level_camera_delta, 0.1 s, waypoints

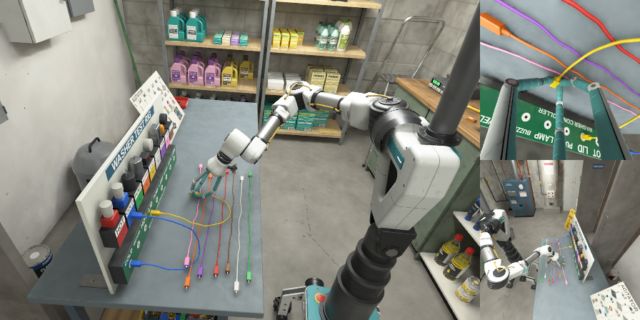R -132 767 842, -51 86 -4, 0 -5 -100, 5, tips 0 -20 198, 3 1 199, -4 1 199. Base. Camera 783, 3 57 82, 100 -6 0

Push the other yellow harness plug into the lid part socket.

R490443480500500500538t500527490i463480478m538479477 B500500500
